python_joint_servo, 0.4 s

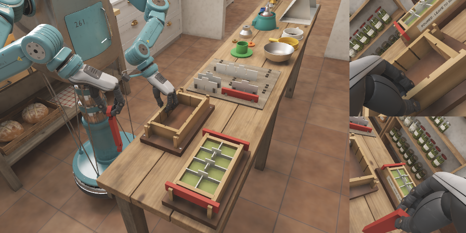R joints 55 58 -32 97 72 -76 -3, 536 -341 1049, 0 0 -100, 89 47 0, 7, tips 15 34 125, 24 55 126, 6 57 125. L joints 71 -3 -93 71 29 -76 89, 522 -73 864, 0 -2 -100, -100 -8 0, 7, tips 15 -35 125, 24 -57 126, 6 -58 125. Torso joints 343. Base. Camera 1001 -722 1479, -43 64 -63, 85 52 -6
right.servo_j([0.953, 1.006, -0.561, 1.696, 1.262, -1.322, -0.049])
right.gripper.move(0.007)
right.move_thumb(0.015, 0.034, 0.125)
right.move_index(0.024, 0.055, 0.126)
right.move_middle(0.006, 0.057, 0.125)
left.servo_j([1.233, -0.048, -1.620, 1.242, 0.510, -1.330, 1.551])
left.gripper.move(0.007)
left.move_thumb(0.015, -0.035, 0.125)
left.move_index(0.024, -0.057, 0.126)
left.move_middle(0.006, -0.058, 0.125)
torso.move(0.343)
base.move(0.000, 0.000, 0.000)

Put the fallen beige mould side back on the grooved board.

right.gripper.move(0.000)
right.move_thumb(0.018, 0.053, 0.118)
right.move_index(0.022, 0.045, 0.122)
right.move_middle(0.005, 0.052, 0.123)
left.servo_j([1.228, -0.050, -1.627, 1.243, 0.496, -1.330, 1.560])
left.gripper.move(0.000)
left.move_thumb(0.017, -0.051, 0.120)
left.move_index(0.023, -0.048, 0.123)
left.move_middle(0.006, -0.052, 0.122)
